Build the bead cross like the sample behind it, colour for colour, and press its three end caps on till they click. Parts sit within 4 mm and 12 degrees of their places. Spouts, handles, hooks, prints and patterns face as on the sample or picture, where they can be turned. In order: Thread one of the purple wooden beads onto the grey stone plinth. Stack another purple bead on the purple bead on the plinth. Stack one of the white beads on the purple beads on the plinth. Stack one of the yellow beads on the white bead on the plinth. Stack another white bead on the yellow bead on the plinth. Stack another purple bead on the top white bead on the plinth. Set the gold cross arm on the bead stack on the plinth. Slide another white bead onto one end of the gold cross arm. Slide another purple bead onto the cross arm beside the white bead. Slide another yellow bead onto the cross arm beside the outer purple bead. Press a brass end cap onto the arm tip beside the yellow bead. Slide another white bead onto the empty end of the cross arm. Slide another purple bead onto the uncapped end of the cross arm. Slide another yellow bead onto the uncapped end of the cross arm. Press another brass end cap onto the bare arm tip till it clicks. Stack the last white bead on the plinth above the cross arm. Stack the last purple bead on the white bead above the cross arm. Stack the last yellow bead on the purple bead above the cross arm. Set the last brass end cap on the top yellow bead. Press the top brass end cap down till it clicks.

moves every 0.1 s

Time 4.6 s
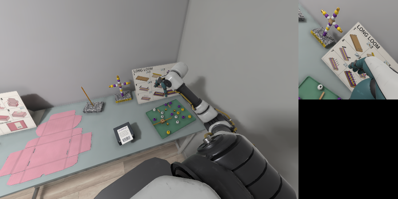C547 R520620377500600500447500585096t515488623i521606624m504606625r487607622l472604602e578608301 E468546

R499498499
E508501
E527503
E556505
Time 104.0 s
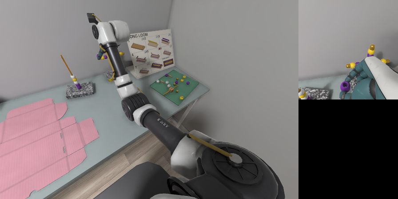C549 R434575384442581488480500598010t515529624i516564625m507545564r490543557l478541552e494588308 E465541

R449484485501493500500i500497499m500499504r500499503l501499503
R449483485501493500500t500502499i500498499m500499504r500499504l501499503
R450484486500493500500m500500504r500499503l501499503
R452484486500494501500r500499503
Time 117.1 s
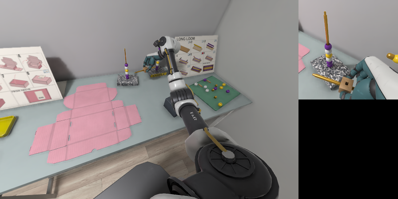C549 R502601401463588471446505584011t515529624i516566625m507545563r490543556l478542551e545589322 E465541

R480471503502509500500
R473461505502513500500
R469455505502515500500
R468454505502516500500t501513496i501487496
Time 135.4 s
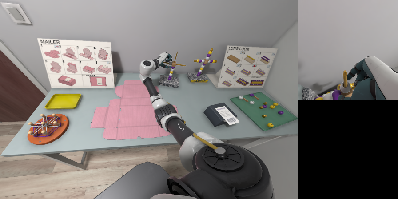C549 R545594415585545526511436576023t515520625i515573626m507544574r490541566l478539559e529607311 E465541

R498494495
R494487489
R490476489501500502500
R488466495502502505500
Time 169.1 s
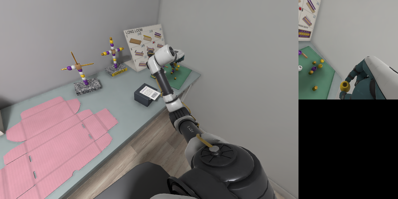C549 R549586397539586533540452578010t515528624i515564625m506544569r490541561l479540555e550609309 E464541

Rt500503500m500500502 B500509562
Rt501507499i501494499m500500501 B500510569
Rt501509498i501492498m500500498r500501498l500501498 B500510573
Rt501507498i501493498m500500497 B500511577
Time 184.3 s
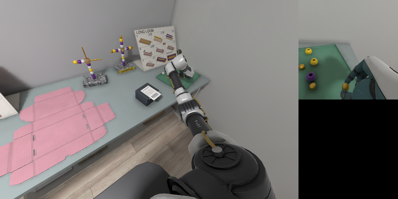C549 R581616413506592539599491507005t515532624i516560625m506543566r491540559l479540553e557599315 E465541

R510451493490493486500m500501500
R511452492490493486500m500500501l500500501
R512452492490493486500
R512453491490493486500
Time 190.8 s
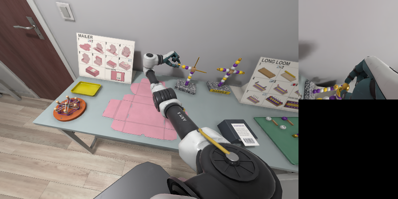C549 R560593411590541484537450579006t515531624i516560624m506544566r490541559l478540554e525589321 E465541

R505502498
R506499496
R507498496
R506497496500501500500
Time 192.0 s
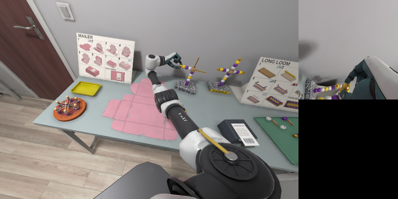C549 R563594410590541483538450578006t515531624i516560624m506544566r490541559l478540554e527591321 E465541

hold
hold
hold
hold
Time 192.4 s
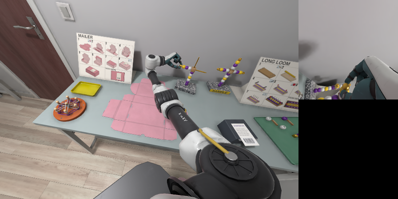C549 R563594410590541483538450578006t515531624i516560624m506544566r490541559l478540554e527591321 E465541

hold
hold
hold
hold
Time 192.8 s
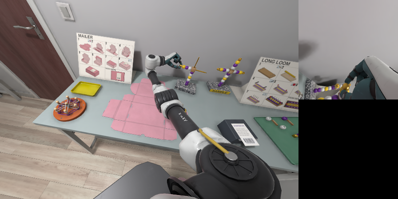C549 R563594410590541483538450578006t515531624i516560624m506544566r490541559l478540554e527591321 E465541

R501497497
R503497496
R504498496
R504498496
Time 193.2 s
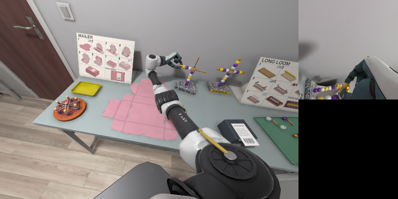C549 R564594410590541483538450578006t515531624i516560624m506544566r490541559l478540554e528592320 E465541

R504498496t501504499i501496499
Rt501506499i501495499
Rt501507499i501494499m500501499r500501499l500501499
Rt500508498m500501498r500501498l500501498
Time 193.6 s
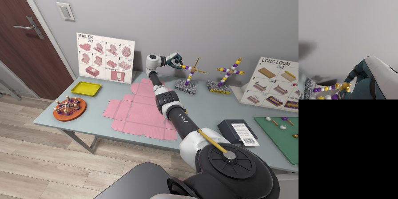C549 R564594409590541483538450578005t516532624i516560625m506544566r490542559l478541553e529592320 E465541

Rt500509498i501492498
Ri501491497m500501498r500501498
hold
R500498498t500510497i501490497l500500499
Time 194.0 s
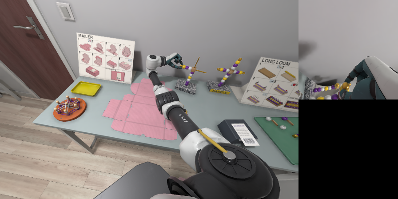C549 R564594409590541483538450578005t516532624i516560625m506545564r490543557l478541552e529593320 E465541

R497498499m500500499r500500499
R496497499
R497497499t500506498i501494498
Rt501503499i501497499m500499501r500500501l501500501
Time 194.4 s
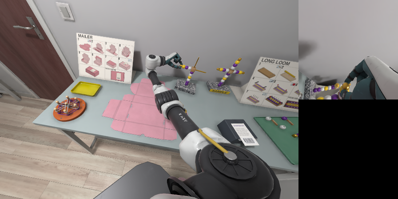C549 R563594410590541483538450578005t515532624i516560625m507545563r490543556l478541551e528591321 E465541

Rt501504499i501496499m500499502l501500502
Rt501506499i501495499r500499502
Rt501507498i501493498
Rt501508498i501492497m500501499r500500499l500500499
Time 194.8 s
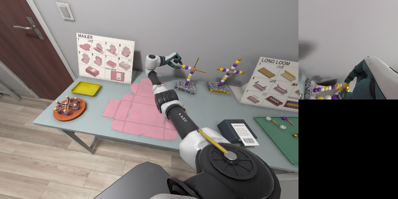C549 R563594410590541483538450578005t515532624i516561625m507544565r490542558l478541553e528591321 E465541

Rt501509498i501491497
Rt501510497i501490496
Rt501508498i501492498
Rt501503499i501497499
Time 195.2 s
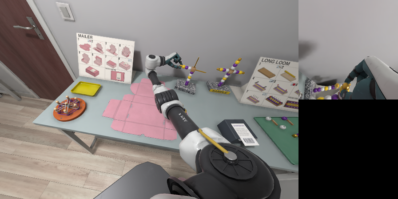C549 R563594410590541483538450578005t515532624i516560625m507545563r490542557l478541551e528591321 E465541

Rt500499500i500501500r500500501
Rt500497500i500503500
Rt500495500i500505500
Rt501489500i500511500m500499505r500498503l500500503
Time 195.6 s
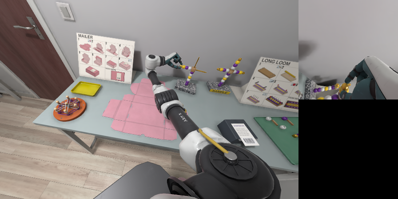C549 R563594410590541483538450578010t514529624i516563625m507545563r490542557l478541551e527591321 E465541

Rt500491500m500500504r500498504l500499503
Rt500494500i499506500m500498508r500497504l501497504
Rm500500506r500498503l501498504
Rm500499505r500500502l500500503
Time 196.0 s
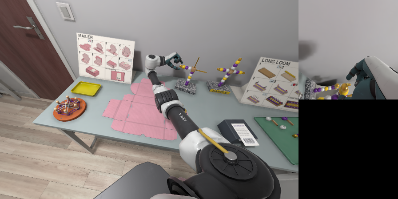C549 R563594410590541483538450578022t515521624i515572625m507543571r490539562l479539556e528591321 E465541

R499497498i500501500m500500503r500500502l500501503
R492493499501500500500r500500502l500500502
R484489500502501502500r500500502
R484483500505502506500
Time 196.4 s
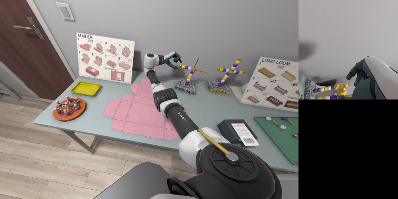C549 R560592410589542483539450577023t515520624i515573625m507543574r490539564l478539559e525588321 E465541

R490479499508503510500r500501501l501500501
R497477498510503513500r500501501
R501478498510503515500
R503478498511503515500
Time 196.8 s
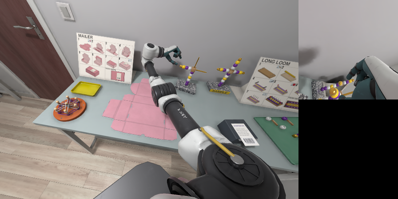C549 R557586411581557485549448570023t515520624i515573625m507543574r490540565l479539560e523582323 E465541

R503478497511502514500
R504477497511502514500
R506478497510501515500
R509479497510500515500
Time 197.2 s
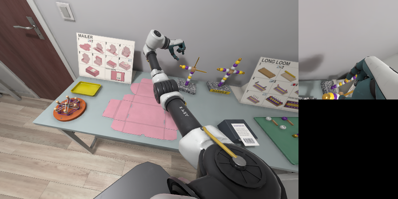C549 R558577411563577495564451559023t515520624i515573625m507543574r490540566l479539560e525579325 E465541

R512481497511500514500
R514483497510500514500
R514485497509499513500
R510487497508499510500
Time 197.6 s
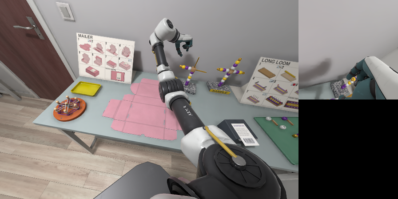C549 R563571411546589508574457553023t515520624i515573625m507543574r490540566l479539560e531579326 E465541

R506489497506499507500
R502493498
hold
R500498499500500500500
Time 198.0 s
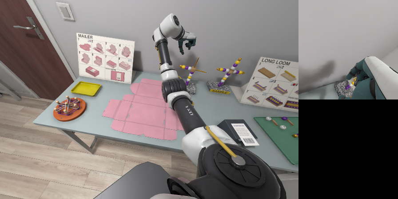C549 R565568411540591513576460551023t515520624i515573625m507543574r490540566l479539560e534579326 E465541

hold
R500498498
R500493497e501494499
R500484497e501484498
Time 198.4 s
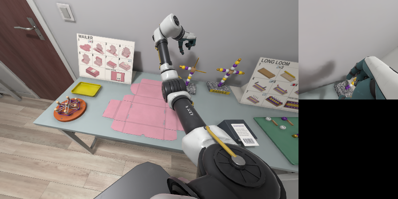C548 R564568411540591513576460551023t515520624i515573625m507543574r490540566l479539560e533580326 E465541

R500476497501500501500e500474497
R500472497e499469497
R500472498e499469497
R500477499e499472497
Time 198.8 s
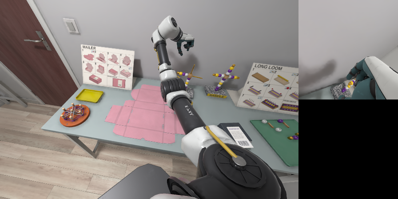C547 R562567415539591514576460551023t515520624i515573625m507543574r490540566l479539560e530577329 E465541

R499481499e500475497
R499481499e500475496
R499481498e500475496
R499485498500500499500e501477496
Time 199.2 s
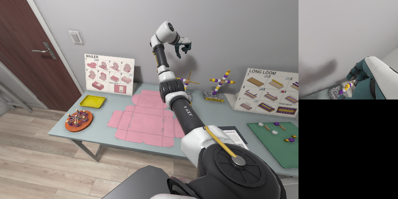C545 R558569419539591514576460551023t515520624i515573625m507543574r490540566l479539560e527577331 E465541

R499493499
hold
hold
R500497499500500500500
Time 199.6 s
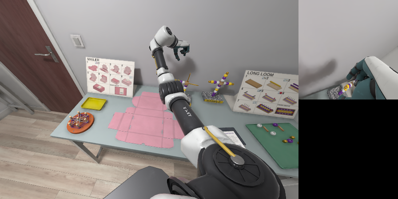C545 R558572420540591513576459551023t515520624i515573625m507543574r490540566l479539560e526577331 E465541

hold
hold
R500496497 B499498497
B496493490
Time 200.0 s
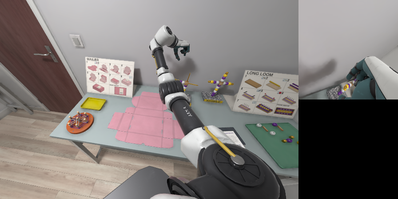C545 R558571420540591513576459551023t515520624i515573625m507543574r490540566l479539560e526577331 E465541

B492486480
B488480472
B485475464
B482471458
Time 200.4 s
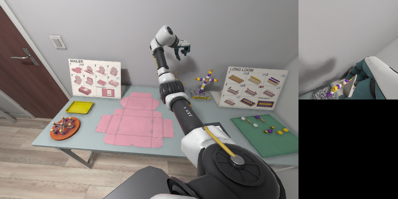C545 R559571420540591513576460551023t515520624i515573625m507543574r490540566l479539560e524577331 E465541

B480468453
B478465449
B477463445
B476462444
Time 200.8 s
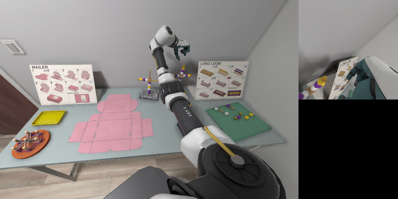C545 R558571420540591513576460551023t515520624i515573625m507543574r490540566l479539560e522577331 E465541

B477462445
B477463446
B478465448
B480468453
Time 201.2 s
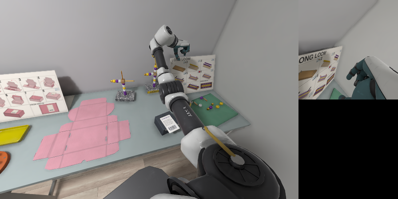C545 R557571419539591513576460551023t515520624i515573625m507543574r490540566l479539560e522577331 E465541

B483472460
B486477467
B489482473
B493488481
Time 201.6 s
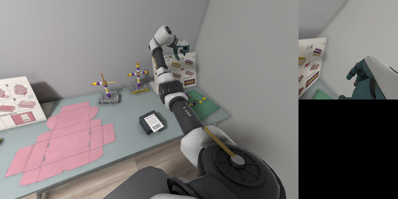C545 R557571420539591513576460551023t515520624i515573625m507543574r490540566l479539560e525577331 E464541

B497494491
hold
hold
hold
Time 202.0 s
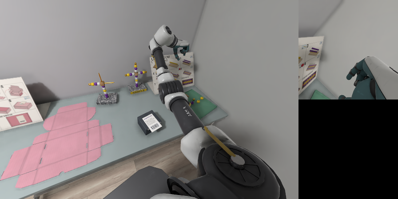C545 R557571420540591513576459551023t515520624i515573625m507543574r490540566l479539560e526576331 E465541

hold
hold
hold
hold
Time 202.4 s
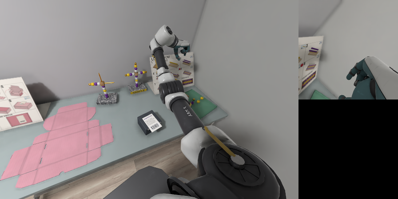C545 R558571420540591513576460551023t515520624i515573625m507543574r490540566l479539560e526577331 E465541

hold
R502508494501500502500
R507520490501500505500
R512534486502501507500
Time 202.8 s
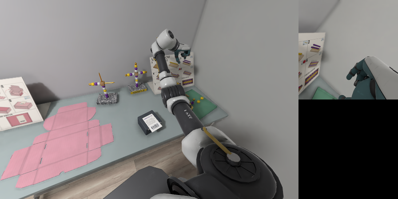C545 R560578418535593514578463551023t515520624i515573625m507543574r490540566l479539560e530582330 E465541

R514541483503501509500
R515547480503501511500
R515546480503501511500
R514548480502501511500
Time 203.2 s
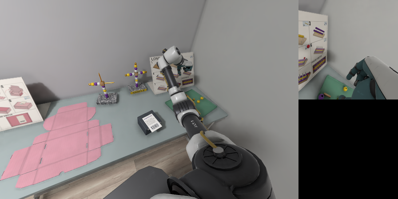C545 R565599410521596519583473548023t515520624i515573625m507543574r490540566l479539560e546599322 E465541

R514548480502501511500
R515548480502501511500
R514548482503501511500
R513550482503501511500
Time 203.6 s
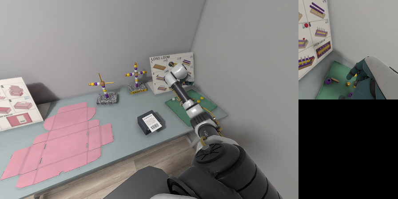C545 R571621403505597522587485546023t515520624i515573625m507543574r490540566l479539560e568607310 E465541

R513550483502501511500
R512549484502501511500
R511549486503501511500
R508544489502501508500
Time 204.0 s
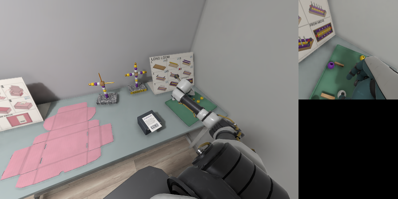C545 R575643397491596526590497544023t515520624i515573625m507543574r490540566l479539560e586604298 E465541

R505537492501501506500
R502529496
R500521498
R499510499
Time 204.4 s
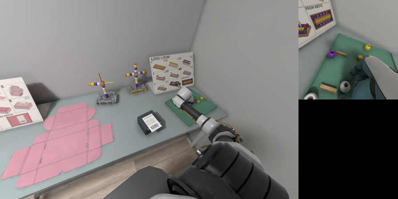C545 R576655396487596526590500544023t515520624i515573625m507543574r490540566l479539560e585608294 E465541

R500502499
hold
hold
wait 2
R499498500
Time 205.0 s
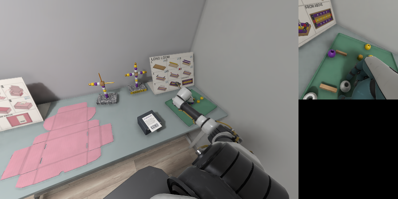C545 R576656396487596526590500544023t515520624i515573625m507543574r490540566l479539560e585609294 E465541

hold
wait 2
Rt500505500i500496500
hold
hold
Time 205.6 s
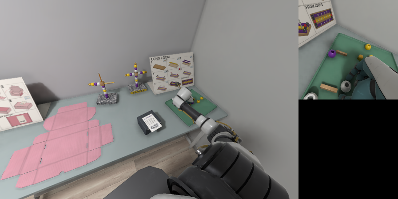C545 R576656396487596526590500544018t515524624i515571625m507543574r490540566l479539560e584609294 E465541

Rt500504500i500496500
hold
Rt500503500i500496500
Rt501500500i500499500
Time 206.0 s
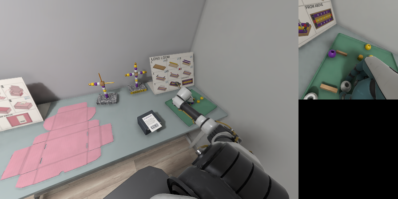C545 R576656396487596526590500544013t515527624i515567625m507543574r490540566l479539560e584609294 E465541

Rt501508498i501492498m500500499r500500499l500500499
Rt500501500i500498500m499500500r500500501l500499500
Rt500510498i501491498m500500499r500500499l500500499
Rt502520494i503481494m500500497r500500497l500500497
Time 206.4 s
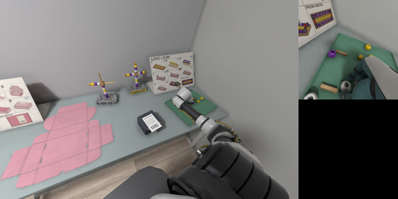C545 R576656396487596526590500544009t515529624i516565625m506543574r490540566l479539559e584609294 E465541

Rt503526490i504475490l501500497
R499492499t502521492i503479492m500500497r500500497l501500497
R499481499t502518494i503482494m500500497r500500497l501501498
R490473499500499504500t502515496i503484495m500500497l500500498
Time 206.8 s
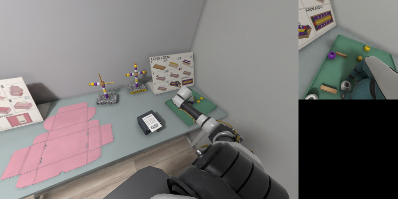C545 R576653396487596526590500544007t515531624i515564625m507543570r491540562l479539556e586607294 E465541

R475470500500499510500t501512496i502487496m500500497r500500497l500500498
R462472500500499515500t501510497i501489497m500500497r500500497l500500498
R454476501500498518500t501508498i500491498m500500497l500501498
R451481501499497519500t501508498i501492498m500500497r499501498l500501498
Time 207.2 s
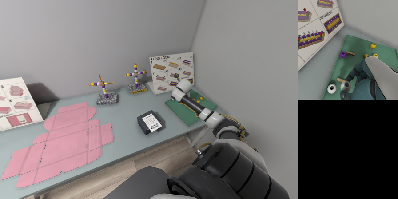C545 R561642396468591526587517546008t515531624i516564625m507544566r491540558l479540553e588601298 E465541

R449484501499498519500t501507499i501493498
R449486500499498519500t501506499i501494499m500501498l500501499
R448487500499498519500t501504499i500496499m500501500r500502500
R449488501499498518500m500501501l500500501
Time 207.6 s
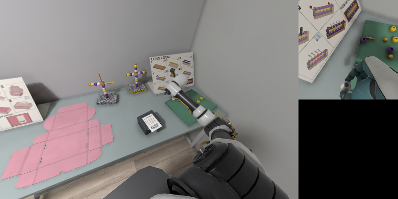C545 R538635397443579524577542548009t515530624i515564625m507544563r490541557l478541552e580606301 E465541

R448490501500498518500t500502499i500497499m500500503r500501502l500500502
R449491500500498519500t500502500i500498500m500499504r500499503l500499503
R448491500500498519500i501497499r500499503
R448492500500498519500t500506499i501494499
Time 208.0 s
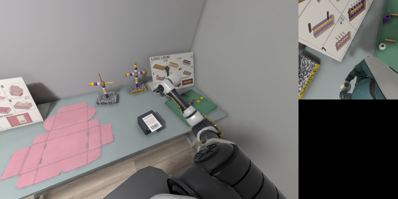C545 R514631397423560521562562549010t515529624i515565625m507543567r490541560l478540554e568613303 E465541

R448493500499498519500t500505499i501495499r500500499l501500500
R448493501499498518500i500496499r500500499
R447492501500498518500t500503499i500497499r499500500
R447493500500498519500i500498499m500500501r500500501l500500501
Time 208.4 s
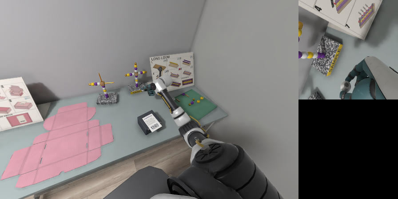C545 R494628398410540518543575550009t515530624i515564625m507543568r490541560l479540555e553618304 E465541

R447494500500498519500t500502500m500500502r500500502l500500502
R447494500500498519500i500497500
R447493500500498518500t501506499i501493499
R448493500499498518500t501508498i501492498m500501498r500500498l500500498
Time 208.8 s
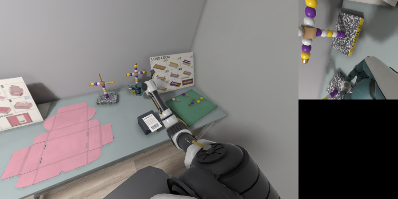C545 R468625398402510515516585550009t515530625i515565626m507543569r490541562l478540556e538621304 E465541

R449494500499498517500t501506498i501493498
R457494499500499515500t500505499i500495499
R470494499500500511500t500504499i500497499m499500500l501500500
R482496499500500506500t500503500m499499502r500500501l501500501
